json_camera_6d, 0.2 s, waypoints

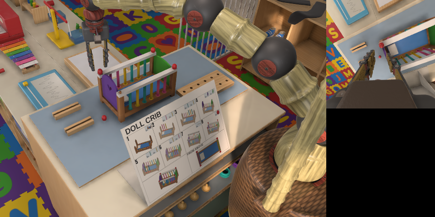R -255 -181 1299, -7 69 72, 95 -17 25, 38. Base. Camera 1037, 5 -71 -70
{"arm": {"position": [-0.255, -0.181, 1.299], "rotation": [-0.291, -0.706, 0.646, 0.954, -0.168, 0.247], "gripper": 0.038}, "base": [0.000, 0.000, 0.000]}

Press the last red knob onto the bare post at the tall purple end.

{"arm": {"position": [-0.254, -0.173, 1.289], "rotation": [-0.138, -0.732, 0.667, 0.988, -0.059, 0.139], "gripper": 0.038}, "base": [0.000, 0.000, 0.000]}
